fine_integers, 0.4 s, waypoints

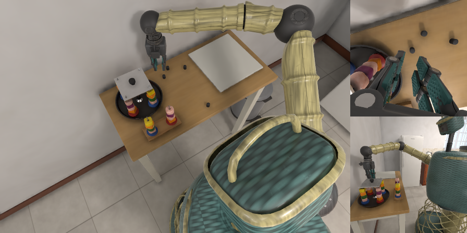R 721 138 119, 0 -1 -100, -22 -98 1, 26. Base. Camera 50 148 905, 44 -3 -90, -19 -98 -6
72109,13831,11899,31168,-3454,-21,2571,0,0,0

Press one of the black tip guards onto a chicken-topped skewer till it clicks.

72969,12634,4901,31157,-3455,39,2571,3,1,-4
